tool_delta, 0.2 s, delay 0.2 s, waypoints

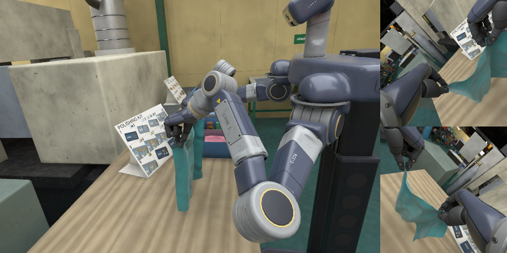R -19 288 802, -16 99 -3, -97 -16 -18, 0, tips 17 41 124, 21 56 126, 4 49 126, -12 47 122, -27 49 109. L -56 286 625, -15 98 8, 86 18 -49, 0, tips 14 -40 126, 17 -52 126, 6 -45 63, -10 -43 56, -22 -42 51. Base. Camera 603, -3 35 94, 100 8 0

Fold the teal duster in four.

R500501501500500500501t500518492i499489496m500494497r500500500l500500500 L500499500500501501501t503477492i503520491m500500501r500500500l500500500 B500500500
